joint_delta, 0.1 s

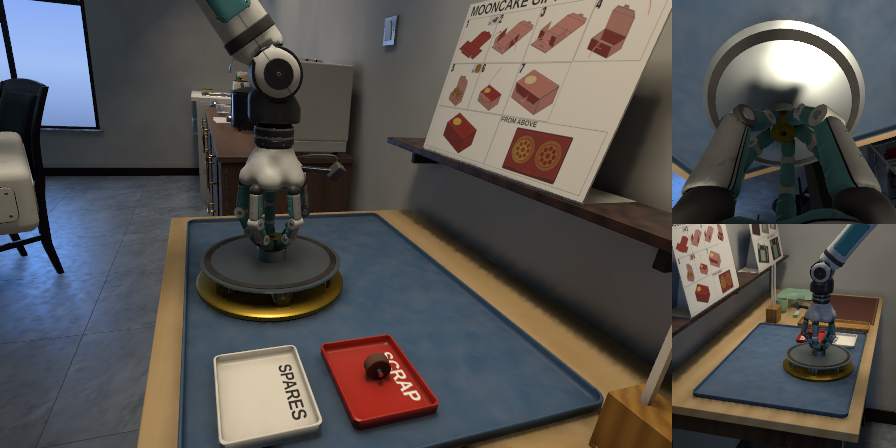R joints 22 20 123 0 37 166, 466 -159 90, 1 0 -100, -99 13 -1, 26, tips 0 -21 147, 18 -8 146, 15 13 146, -7 20 147, -22 -3 146. Torso joints 653. Camera 160 -697 342, 59 73 -34, 79 -61 7

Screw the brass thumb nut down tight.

R499500500498500510499t500500499i500499500m501500500r500501500l500501500
